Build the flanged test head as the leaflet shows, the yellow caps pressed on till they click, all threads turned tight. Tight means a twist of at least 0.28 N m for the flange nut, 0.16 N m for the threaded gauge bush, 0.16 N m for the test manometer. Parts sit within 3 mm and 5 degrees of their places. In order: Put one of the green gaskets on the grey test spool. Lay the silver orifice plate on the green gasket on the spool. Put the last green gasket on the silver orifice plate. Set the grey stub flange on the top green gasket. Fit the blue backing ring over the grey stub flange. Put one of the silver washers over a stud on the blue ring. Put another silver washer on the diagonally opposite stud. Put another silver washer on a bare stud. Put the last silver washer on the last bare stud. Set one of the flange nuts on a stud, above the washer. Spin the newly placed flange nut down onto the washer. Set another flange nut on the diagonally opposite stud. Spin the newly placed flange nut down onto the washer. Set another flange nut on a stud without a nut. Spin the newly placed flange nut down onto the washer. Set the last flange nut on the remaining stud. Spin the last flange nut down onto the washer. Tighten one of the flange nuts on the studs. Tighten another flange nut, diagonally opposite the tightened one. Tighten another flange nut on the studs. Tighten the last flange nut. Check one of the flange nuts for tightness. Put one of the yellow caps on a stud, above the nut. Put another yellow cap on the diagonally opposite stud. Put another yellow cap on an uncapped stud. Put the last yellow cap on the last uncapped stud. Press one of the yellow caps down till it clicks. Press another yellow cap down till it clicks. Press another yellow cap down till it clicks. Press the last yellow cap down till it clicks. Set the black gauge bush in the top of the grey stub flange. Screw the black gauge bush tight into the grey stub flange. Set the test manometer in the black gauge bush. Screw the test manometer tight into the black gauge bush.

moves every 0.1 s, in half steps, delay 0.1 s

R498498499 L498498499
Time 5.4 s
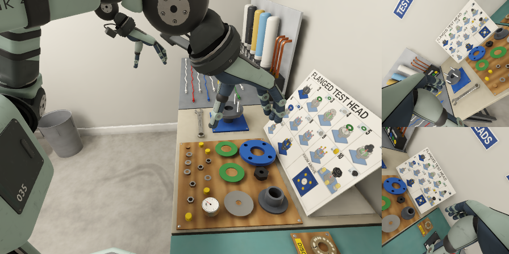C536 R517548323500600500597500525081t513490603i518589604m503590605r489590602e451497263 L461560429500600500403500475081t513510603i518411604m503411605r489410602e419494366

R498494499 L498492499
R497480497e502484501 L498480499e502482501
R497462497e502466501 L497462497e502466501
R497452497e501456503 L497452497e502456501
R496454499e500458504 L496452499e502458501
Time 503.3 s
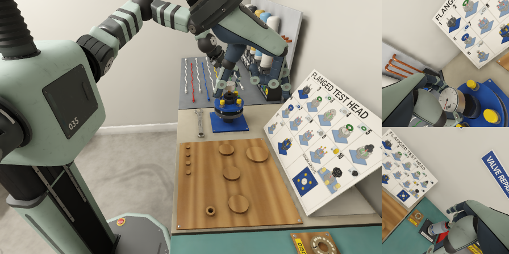C536 R519536321499600500599501488061t513489603i513589604m505537562r491534556e443487282 L534598456498600499404498472042t513490604i520434605m505435605r492464547e452523475

hold
L497496497
hold
hold
L498502499
L498506499
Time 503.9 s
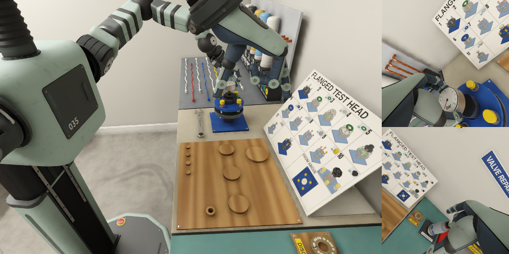C536 R519536321499600500599501488061t513489603i513589604m505537562r491534556e443487282 L534597456498600499404498472042t513490604i520434605m505435605r492464547e453523475

L498510499
L499510497501500498500
L499506497
L498504499
L498504499
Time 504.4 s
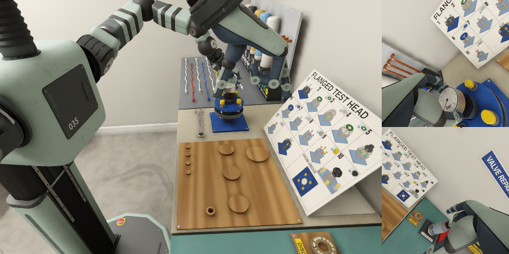C536 R519536321499600500599501488061t513489603i513589604m505537562r491534556e443487282 L534600456499600500404499473042t513490604i520434605m505435605r492464547e453524475

L496506499
L496506499
L498504499
hold
L497498497
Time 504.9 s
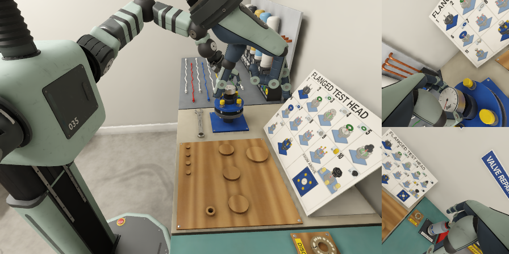C536 R519536321499600500599501488061t513489603i513589604m505537562r491534556e443487282 L534602456499600500404499472042t513490604i520434605m505435605r492464547e454524475

hold
hold
L497498497500540500500
L499498497498578499500
L498498499498594499500
L498498499499596497500
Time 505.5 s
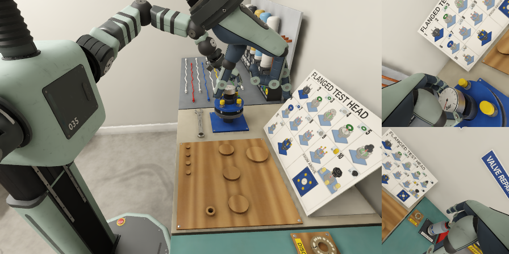C536 R519536321499600500599501488061t513489603i513589604m505537562r491534556e443487282 L534602456498600499401498517042t513490604i520434605m505435605r492464547e448529479

L498498499501594498500
L497498497500594500500
L497498497500594500500
L498498499498596499500
L498498499498596499500
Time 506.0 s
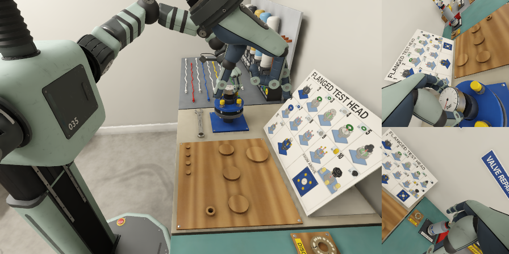C536 R519536321499600500599501488061t513489603i513589604m505537562r491534556e443487282 L535602456498600499449500586042t514490604i520434605m505435605r492464547e460525471

L496498499498588499500
L496498499500556500500t498477495i498514497m501512497
hold
hold
hold
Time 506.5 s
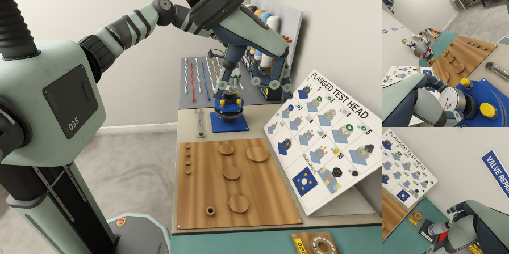C536 R519536321499600500599501488061t513489603i513589604m505537562r491534556e443487282 L535602455499600500490500599042t513489604i520434605m506435605r492464547e471526463

L498500499t500482498i498510499m500509498
Lt500494500i499503500m500503500
Lt501500500i500499500m499500500
Lt501501500m500499500
Li500499500
Lt500501500m500499500
L496498499500500500500t500503500i500498500m500498500
Lt499506500i500494500m500493500r500501502
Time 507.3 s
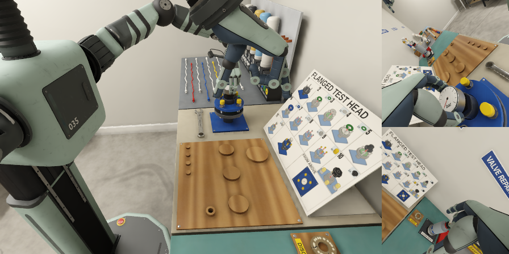C536 R519536321499600500599501488061t513489603i513589604m505537562r491534556e443487282 L535602456498600500489500599047t514491605i520431606m506432606r492464547e471526463

Li500492500m500492500r500501504
Lt499503500i500495500m499495500r500502505
L496498499500492500500i500499500r500501505
L496498499500454500500r500501504
L494496500502414501500r500500503e426496561
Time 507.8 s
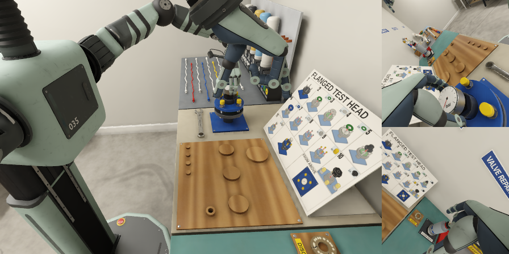C536 R520536321499600500599501488061t513489603i513589604m505537562r491534556e443487282 L535603456498600499476500597059t513497605i520425606m505425606r492466553e467526466

L492494499503396499500
L494494500503392499500
L499496497503392499500
L501498496502392501500
L500498496502392501500
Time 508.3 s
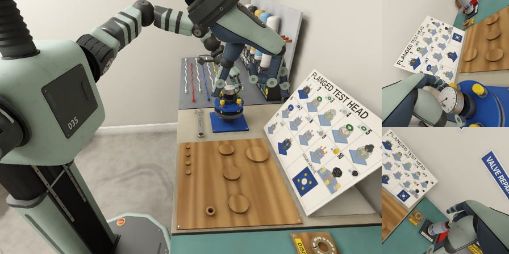C536 R519536321500600500599500488061t513489603i513589604m505537562r491534556e443487282 L534602456498600499410499543059t513497605i520425606m505425606r492466555e448529479

L499498497502392501500
L498496499503394499500e552464462
L499498497503398499500
L501498498501400498500
L503496499500398500500
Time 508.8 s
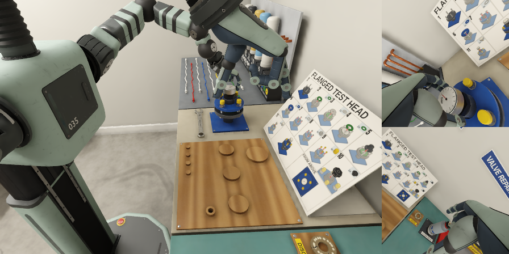C536 R519536321499600500599501488061t513489603i513589604m505537562r491534556e443487282 L534602455498600500413498451059t513497605i520425606m505425606r492466555e462520467

L499498497500394500500e597468382
L497500497502392501500e591474364
L498498499502390501500e580488353
L498496499502390501500e569512355
L497496501504398500500e558538372
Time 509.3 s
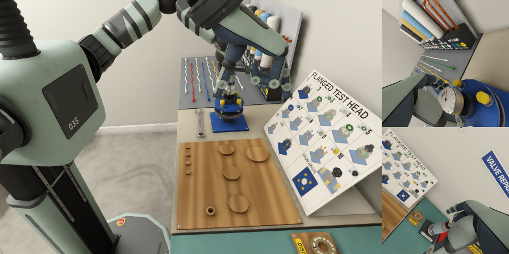C536 R519536321499600500599501488061t513489603i513589604m505537562r491534556e443487282 L534602455498600499493499400059t513497605i520425606m505425606r492466555e484515433

L498496499503410499500e549558395
L499496497500424500500e540574415
L500496496500454500500
hold
hold
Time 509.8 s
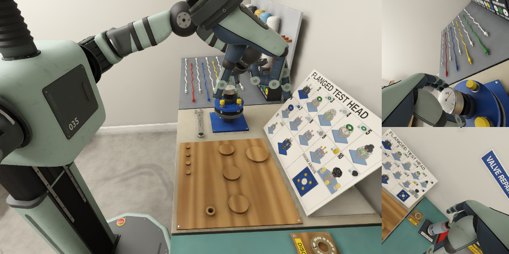C536 R520536321499600500599501488061t513489603i513589604m505537562r491534556e443487282 L535602455499600500554501416059t513497605i520425606m505425606r492466555e492527416

Lt500498500i500501500m500502500
Lt500495500i500504500m500505500
hold
Lt500495500i500504500m500505500
Lt500496500i500504500m500506500
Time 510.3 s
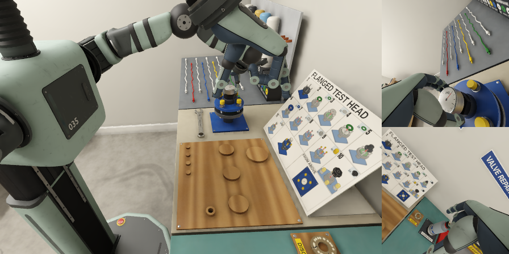C536 R519536321499600500599501488061t513489603i513589604m505537562r491534556e443487282 L535601455498600500554501416051t513493605i520429606m505429606r492466555e492527416

Lt500496500i500504500m500501499
Lt500496500i500504500
Lt500496500i500500499
Li500502500m500504500
Lt501488498i499507499m500508499r500500498
Lt501480496i499512499m500513498
Lt501479495i499513498m500513497r500500497
L496498500500508500500t501478495i499514498m500514497
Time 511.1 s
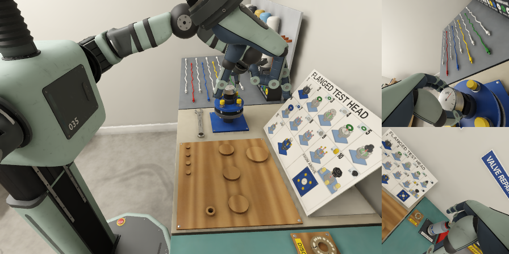C536 R519536321499600500599501488061t513489603i513589604m505537562r491534556e443487282 L535602455498600500554501416043t513487604i520432605m505431605r492466553e492527417

L495498502500542500500i499513498r500500498
L496498500498576499500r500500498
L494498498496596499500t502476495m500512497r500500498e454412551
L494498498498604499500
L496500499498608499500r500500498
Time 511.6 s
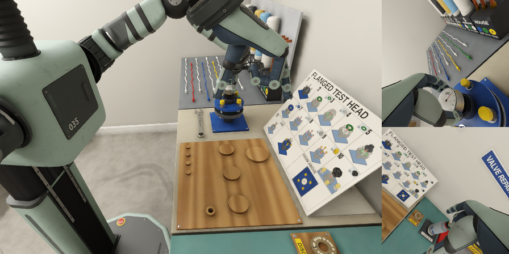C536 R519536321499600500599501488061t513489603i513589604m505537562r491534556e443487282 L534602455498600499499499400042t514488604i520434605m505433605r492466550e482508428

L496500499498608499500
L494500500498608499500
L494500500498608499500t500476495r500499499
L494500500498608499500
L496500500498606499500
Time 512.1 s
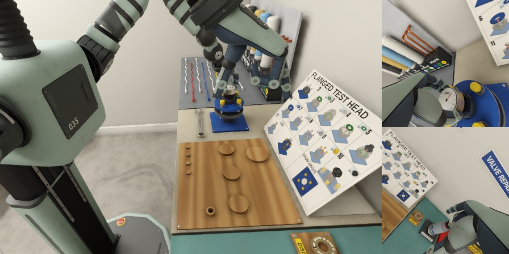C536 R519536321499600500599501488061t513489603i513589604m505537562r491534556e443487282 L534602455498600500416499446042t514488605i520433605m505432605r492466548e465500448

L495500502498610499500
L497500503498610499500r500499499
L497500501498610499500
L497498501500610500500
L499498502500610500500
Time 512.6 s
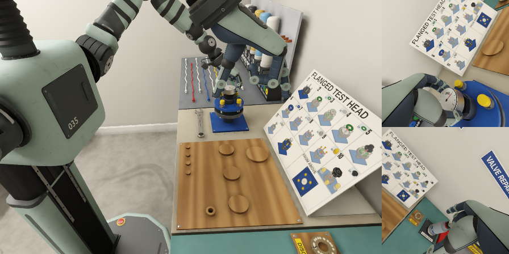C536 R519536321499600500599501488061t513489603i513589604m505537562r491534556e443487282 L534602455499600499409499542042t513488605i520433605m505432605r492464547e460508462

L499498502498608499500
L500498500498608499500
L500498500498606499500
L499500502500574500500
L498500499501530498500
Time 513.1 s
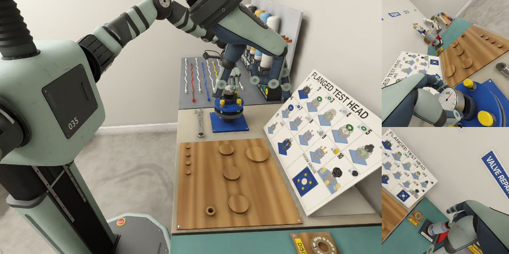C536 R519536321499600500599501488061t513489603i513589604m505537562r491534556e443487282 L534602456498600499483501599042t514488605i520433605m506432605r492464547e472526461

L498498499t498477495
hold
Lt498480496i499510499m500510498
Lt500492499i500504500m500505499
Lt501500500i499500500m500501500
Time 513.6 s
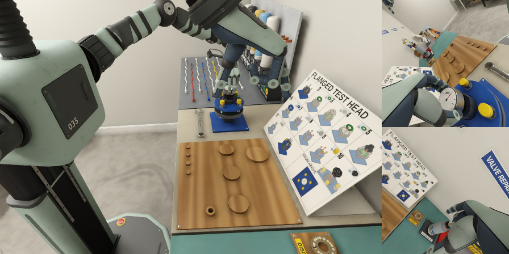C536 R519536321499600500599501488061t513489603i513589604m505537562r491534556e443487282 L534602456499600499490500599044t514488605i521432605m506431605r492464547e472527461

Lt501501500i500499500m499500500
Lt500501500m500499500
Lt500501500
Lt500502500i500498500m500498500
Lt499507500i499494500m500494500r500501502
Lt499507500i499492500m500493500r500501504
Li499495500m500496500r500502505
L497498497500498500500t499502500i500499500m500499500r500501505
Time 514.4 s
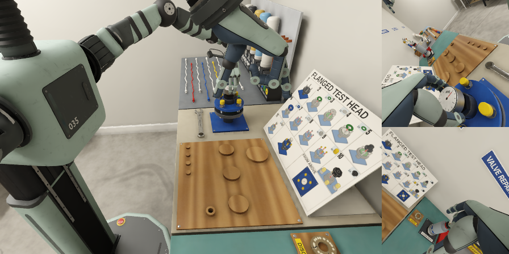C536 R519536321499600500599501488061t513489603i513589604m505537562r491534556e443487282 L534602456499600499489500599058t514495605i520424605m506424605r492465550e473527461

L497498497500466500500i500502500m500502500r500501504
L497496497502422501500r500500503e461438510
L495494496502398501500
L493496497502394501500
L494498498502392501500
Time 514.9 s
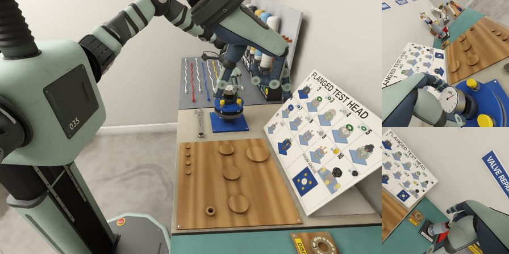C536 R519536321499600500599501488061t513489603i513589604m505537562r491534556e443487282 L534602456498600499437500578058t513496605i520425605m505425605r492466555e463513463

L498500499502392501500
L501500498502392501500
L499498497502392501500
L499498497503394499500
L499498497504394500500
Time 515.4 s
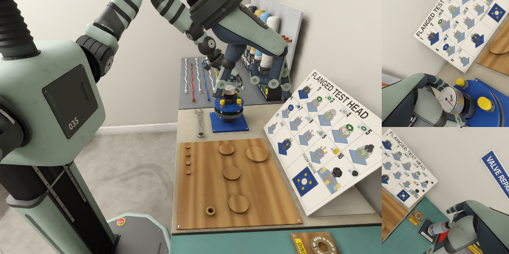C536 R519536321499600500599501488061t513489603i513589604m505537562r491534556e443487282 L534602456498600499401498490058t513496605i520425605m505425605r492466555e461502455

L499498497502392501500
L501498498502392501500
L501498498502392501500
L500498500502392501500
L500498500502390501500
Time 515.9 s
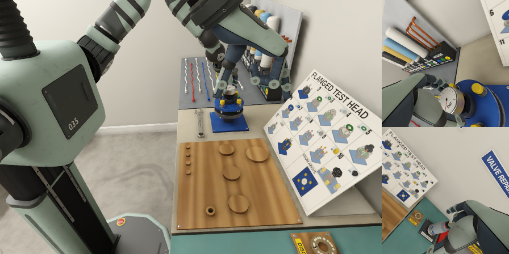C536 R519536321499600500599501488061t513489603i513589604m505537562r491534556e443487282 L534602455498600499453498412058t513496605i520425605m505425605r492466555e478504432

L498498499502392501500
L497498501504396501500
L497498501504402501500
L499500497502426501500
L500498496499466497500
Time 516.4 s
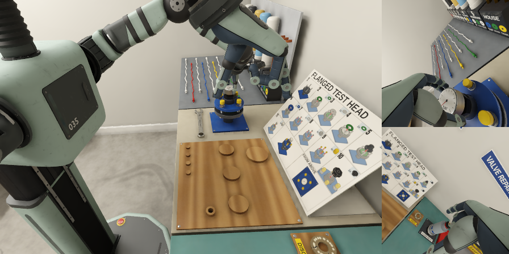C536 R519536321499600500599501488061t513489603i513589604m505537562r491534556e443487282 L534602456498600500544501410058t513496605i520425605m505425605r492466555e491524417

L496496499
L493496501500500500500
Lt500498500i500503500m500503500
Lt500496500i500505500m500505500
Lm500505500
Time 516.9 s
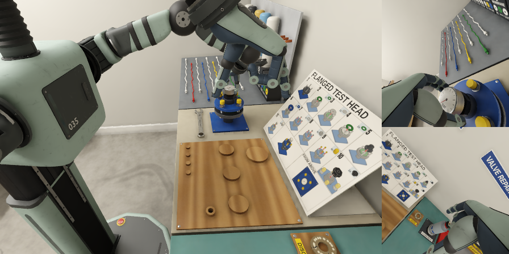C536 R519536321500600500599500488061t513489603i513589604m505537562r491534556e443487282 L534602455498600499552500414056t513496605i520427605m505427605r492466555e491526417

Lt499496500i500505500m500505500
Lt499496500i500505500m500501500
Lt500496500i500505500
Lt500496500i500499500m500499500
Lt500496500i500499500
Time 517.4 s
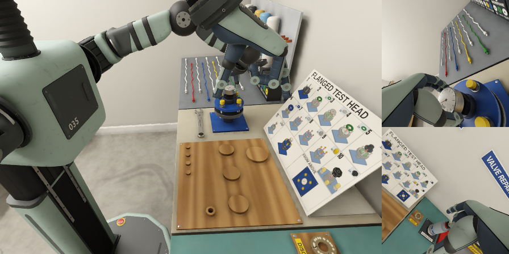C536 R519536321499600500599501488061t513489603i513589604m505537562r491534556e443487282 L535602455498600499551500414046t513490605i520432606m505430606r492466555e491526417

Li500503500m500503500
Lt501488498i499509499m500508498r500500498
Lt502480496i499514498m500513497
Lt502479496r500500497
L496496500500522500500t502478495i499514498m500513497e491472505
L496496500500560500500r500500498
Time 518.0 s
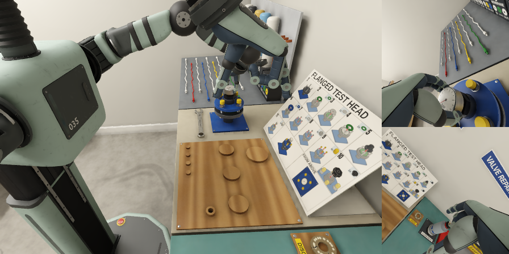C536 R519536321499600500599501488061t513489603i513589604m505537562r491534556e443487282 L535602455498600499546500411042t513488605i520433605m505432605r492466552e490523418

L496498500499588497500t502477495r500500498
L496498499497602497500r500500498
L496498499498606499500
L496498499498606499500t501476495m499511498r500500498
L496498499498606499500
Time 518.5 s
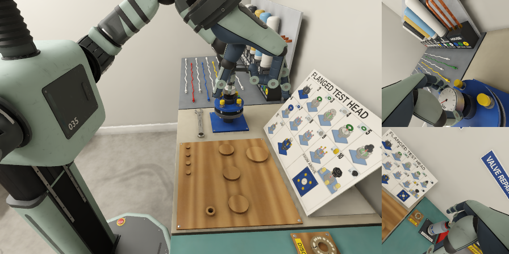C536 R519536321499600500599501488061t513489603i513589604m505537562r491534556e443487282 L534602455498600499458499409042t514488605i521434605m505433605r492466550e477503432

L494498500498608499500
L494498500498608499500r500499499
L496500500498606499500
L495498502498606499500
L495498502498608499500t500477495m501511497r500499499
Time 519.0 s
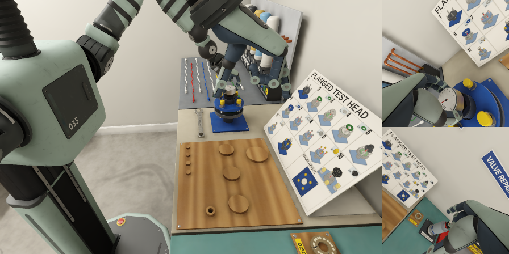C536 R519536321499600500599501488061t513489603i513589604m505537562r491534556e443487282 L534602455499600499401499484042t513488605i520433605m505433605r492465548e462501453

L497498501498608499500
L497498501498608499500
L497498501500608500500
L499498502500610500500
L500498500498608499500
